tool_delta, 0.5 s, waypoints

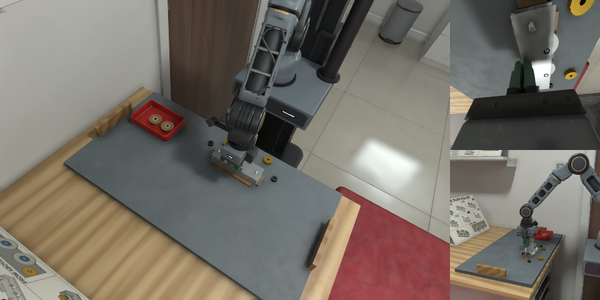R 106 658 471, 0 100 0, 52 0 85, 3. Camera 726, 9 78 62, 99 -12 0

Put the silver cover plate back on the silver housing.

R500500502500500500513
